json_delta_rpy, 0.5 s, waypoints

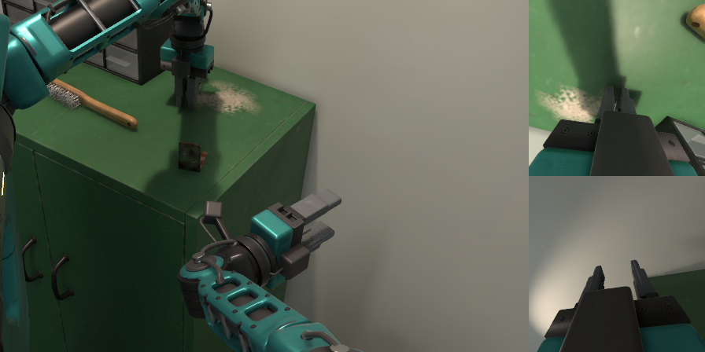R 490 110 140, 88 47 0, 0 0 -100, 50. L 387 625 15, 0 0 -100, -87 50 0, 14. Camera 189 -490 723, 26 74 -62, 96 -26 9

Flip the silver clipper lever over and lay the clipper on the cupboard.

{"right": {"position": {"x": 0.0, "y": -0.1, "z": 0.1}}, "left": {"position": {"x": -2.6, "y": -2.8, "z": 12.4}, "grip": 0.42}}
